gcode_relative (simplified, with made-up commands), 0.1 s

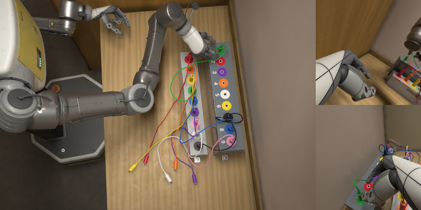R 756 -21 230, 70 5 -71, 8 -100 1, 13, tips 15 30 134, 16 71 136, 7 47 80, -11 44 71. L 415 157 160, 54 -67 -50, -78 -63 0, 12, tips 15 -30 134, 17 -71 135, 7 -47 80, -11 -44 71. Base. Camera 443 -519 1460, 4 24 -97, 98 -18 -1

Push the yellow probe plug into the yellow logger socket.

T1 G91 G1 X-11.8 Y-9.9 Z13.0 A-0.9 B1.7 C3.3 S12.4
T2 G91 G1 X0.0 Y0.0 Z0.0 A0.0 B0.0 C0.0 S12.2
